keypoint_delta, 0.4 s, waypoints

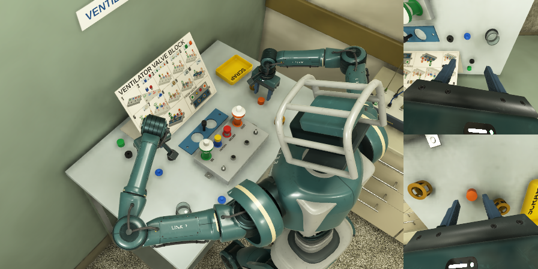R 254 1238 1082, 0 100 1, -78 0 63, 52. L -177 1075 694, -18 96 24, -81 0 -59, 66. Base. Camera 1299, 0 82 58, 100 1 0

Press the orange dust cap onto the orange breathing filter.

R502504502501500501501500501 L500500500 B500500500
